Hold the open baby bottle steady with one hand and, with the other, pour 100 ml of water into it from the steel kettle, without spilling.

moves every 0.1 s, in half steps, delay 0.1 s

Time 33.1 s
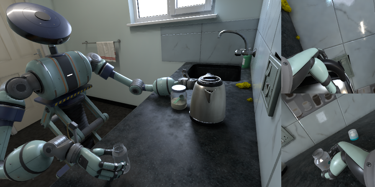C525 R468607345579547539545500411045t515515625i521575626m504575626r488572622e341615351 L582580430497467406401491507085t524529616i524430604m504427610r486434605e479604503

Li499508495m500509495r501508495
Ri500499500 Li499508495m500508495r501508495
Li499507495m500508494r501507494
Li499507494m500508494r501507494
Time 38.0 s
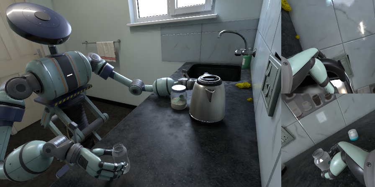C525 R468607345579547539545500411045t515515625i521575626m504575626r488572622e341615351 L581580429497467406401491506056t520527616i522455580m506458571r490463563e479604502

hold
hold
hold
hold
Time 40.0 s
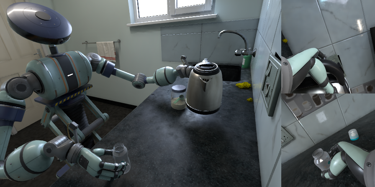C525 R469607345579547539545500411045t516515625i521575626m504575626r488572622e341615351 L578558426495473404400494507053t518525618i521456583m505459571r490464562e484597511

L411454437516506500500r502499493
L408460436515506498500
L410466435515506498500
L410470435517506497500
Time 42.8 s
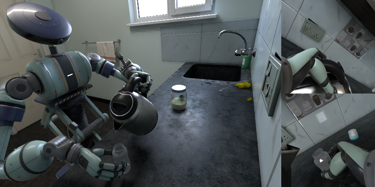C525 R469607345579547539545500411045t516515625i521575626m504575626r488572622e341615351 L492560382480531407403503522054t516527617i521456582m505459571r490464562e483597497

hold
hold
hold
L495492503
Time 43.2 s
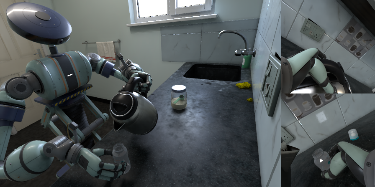C525 R469607345579547539545500411045t516515625i521575626m504575626r488572622e341615351 L492560382480532407403503522054t516527617i521456582m505459571r490464562e483596497

L494492501502498499500
L494494501502496496500
L495496499501496495500
L493496497501496495500
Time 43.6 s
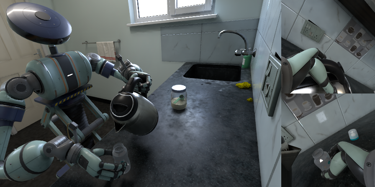C525 R469607345579547539545500411045t516515625i521575626m504575626r488572622e341615351 L492561381483532407402506520055t516527617i521456582m505459571r490464562e483597497

L493496497503496493500
L492494495505496492500
L491494493507496491500
L491494493508498493500
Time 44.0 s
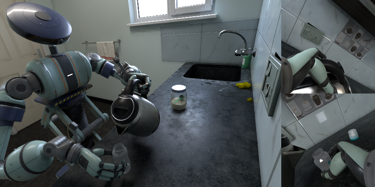C525 R469607345579547539545500411045t516515625i521575626m504575626r488572622e341615351 L492562379487534407402512518055t516527617i521456582m505459571r490464562e482597495

L492494495510500497500
L492490495511500498500
L493490497509500499500
L493492500506502499500
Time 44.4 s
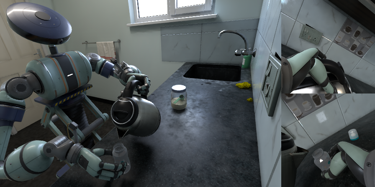C525 R469607345579547539545500411045t516515625i521575626m504575626r488572622e341615351 L491562377489540409403515518055t517527617i521456582m505459571r490464562e483595492

hold
L496490505504500500500
hold
hold
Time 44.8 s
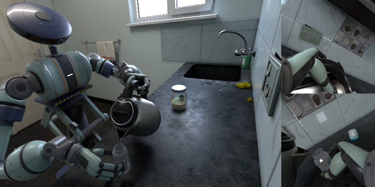C525 R469607345579547539545500411045t516515625i521575626m504575626r488572622e341615351 L491562377489541409403516519055t517527617i521456582m505459571r490464562e483595492

hold
L496492500505500501500
L495492496507500500500
L494492494506500499500
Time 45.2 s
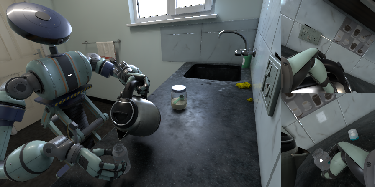C525 R469607345579547539545500411045t516515625i521575626m504575626r488572622e341615351 L491562376489542410403515519055t517527617i521456582m505459571r490464562e483594491

L495492496506500499500
hold
hold
hold
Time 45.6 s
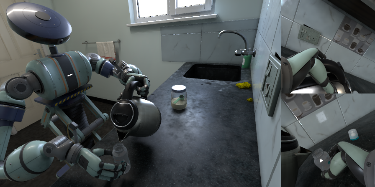C525 R469607345579547539545500411045t516515625i521575626m504575626r488572622e341615351 L491562375490544411403516519055t517527617i521456582m505459571r490464562e484593489

L494490501504500500500
L493488500506500499500
L493488500509500499500
L494488501509500499500
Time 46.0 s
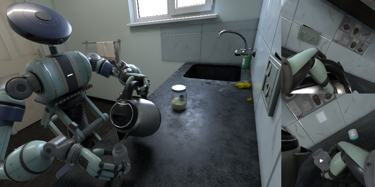C525 R469607345579547539545500411045t516515625i521575626m504575626r488572622e341615351 L491562374490545411403517519055t517527617i521456582m505459571r490464562e484592489

hold
hold
Lr500498496
hold
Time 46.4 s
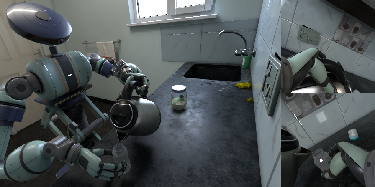C525 R469607345579547539545500411045t516515625i521575626m504575626r488572622e341615351 L491562374490547412403517520055t517527617i521455582m505459571r490464562e484591488

L495490503r500499495
L495488503504500500500t495498501r500499493
L494486501506500499500
L496486500509500499500t495499500
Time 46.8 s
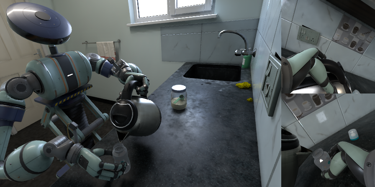C525 R469607345579547539545500411045t516515625i521575626m504575626r488572622e341615351 L490561374490547412403517520053t517525618i521455582m505459571r490464562e484591487

L496484500509500499500t495501499r501499493
hold
L493490504
hold
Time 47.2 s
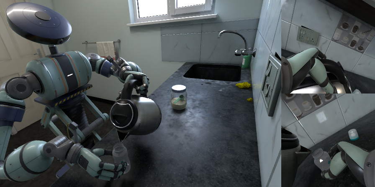C525 R469607345579547539545500411045t516515625i521575626m504575626r488572622e341615351 L490561373491550414404517520054t516526617i521455582m505459571r490464562e485589486

hold
L495488503506500499500
L495488503508500498500
L492488502508500498500
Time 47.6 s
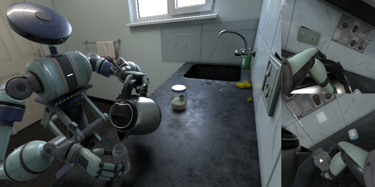C525 R469607345579547539545500411045t516515625i521575626m504575626r488572622e341615351 L490560373491551414404518520055t516527617i521455582m505459571r490464562e485588485

L492488502509502499500
hold
L496490505504500500500
hold
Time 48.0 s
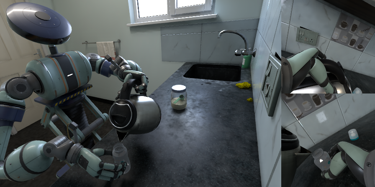C525 R469607345579547539545500411045t516515625i521575626m504575626r488572622e341615351 L490560373491553416404518522055t516527617i522455582m505459571r490464562e485587485

hold
hold
hold
hold
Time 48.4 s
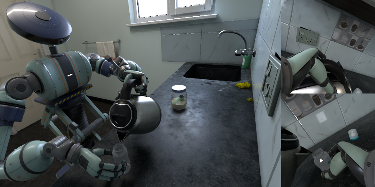C525 R469607345579547539545500411045t516515625i521575626m504575626r488572622e341615351 L490560373491553415404518521055t516527617i522455582m505459571r490464562e485587485

hold
hold
hold
hold
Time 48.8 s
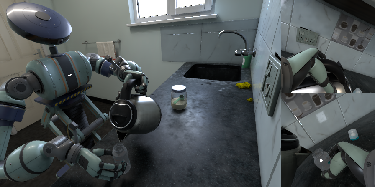C525 R469607345579547539545500411045t516515625i521575626m504575626r488572622e341615351 L490560373491553415404518521055t516527617i521455582m505459571r490464562e485587485

hold
hold
L495488503506500499500
L493486500509500499500
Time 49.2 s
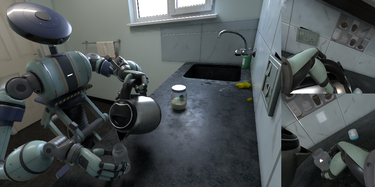C525 R469607345579547539545500411045t516515625i521575626m504575626r488572622e341615351 L490560373491553415404518521055t516527617i522455582m505459571r490464562e485587485

L493484497511500498500
L495486499
L495488503506500499500e503490498
Le503494501
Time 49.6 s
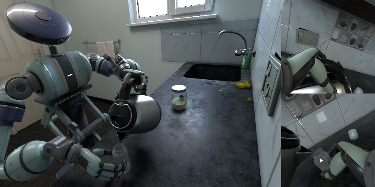C525 R469607345579547539545500411045t516515625i521575626m504575626r488572622e341615351 L489559371492555417404519522055t516527617i522455582m505459571r490464562e485585483

hold
hold
hold
hold
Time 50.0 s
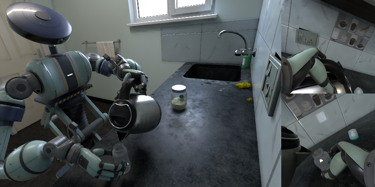C525 R469607345579547539545500411045t516515625i521575626m504575626r488572622e341615351 L489559371492555417404519522055t516527617i522455582m505459571r490464562e485584483

hold
hold
hold
hold
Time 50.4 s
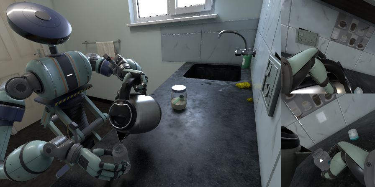C525 R469607345579547539545500411045t516515625i521575626m504575626r488572622e341615351 L489559371492555417404519522055t516527617i522455582m505459571r490464562e485584483

hold
hold
hold
hold
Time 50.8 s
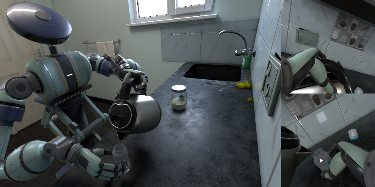C525 R469607345579547539545500411045t516515625i521575626m504575626r488572622e341615351 L489559371492555417404519522055t516527617i522455582m505459571r490464562e485584483

hold
hold
hold
hold
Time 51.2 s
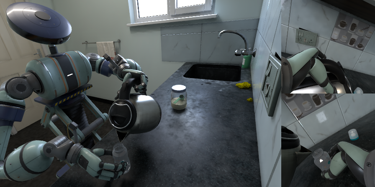C525 R469607345579547539545500411045t516515625i521575626m504575626r488572622e341615351 L489559371492555417404519522055t516527617i522455582m505459571r490464562e485584483

hold
hold
hold
hold
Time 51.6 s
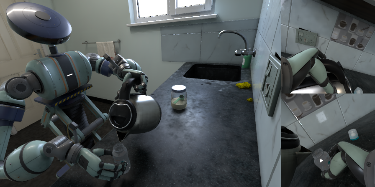C525 R469607345579547539545500411045t516515625i521575626m504575626r488572622e341615351 L489559371492555417404519522055t516527617i522455582m505459571r490464562e485584483

hold
hold
hold
hold
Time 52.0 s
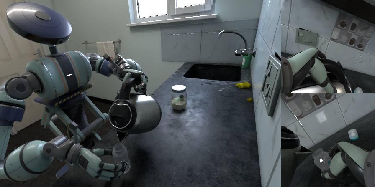C525 R469607345579547539545500411045t516515625i521575626m504575626r488572622e341615351 L489559371492555417404519522055t516527617i522455582m505459571r490464562e485584483

hold
hold
hold
L495488503506500499500
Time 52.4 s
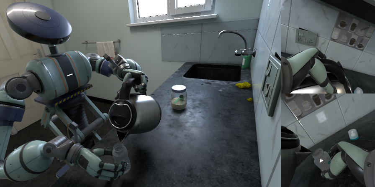C525 R469607345579547539545500411045t516515625i521575626m504575626r488572622e341615351 L489559371492555417404519522055t516527617i522455582m505459571r490464562e485584483

L494486501509500499500
L493486500509500499500
L493486500508500498500
hold
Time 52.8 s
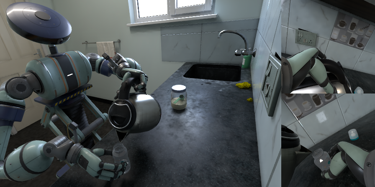C525 R469607345579547539545500411045t516515625i521575626m504575626r488572622e341615351 L489558370493558419405520523055t516527617i522455582m505459571r490464562e486582481

hold
hold
hold
hold
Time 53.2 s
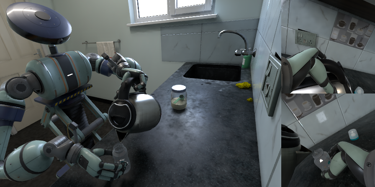C525 R469607345579547539545500411045t516515625i521575626m504575626r488572622e341615351 L489558370493558419405520523055t516527617i522455582m505459571r490464562e486582481

hold
hold
hold
hold
